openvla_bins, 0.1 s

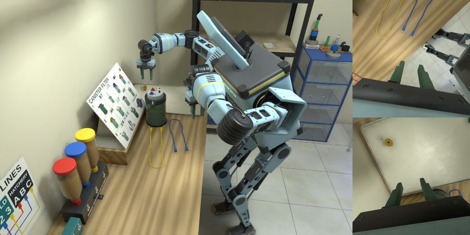R -190 -259 1764, 0 82 57, 98 10 -15, 46. L 98 -14 1237, 0 82 58, 91 -24 34, 36. Base. Camera 977, 0 -82 -57

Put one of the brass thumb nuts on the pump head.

123 128 147 128 125 126 106 128 128 128 128 128 128 83 128 128 128
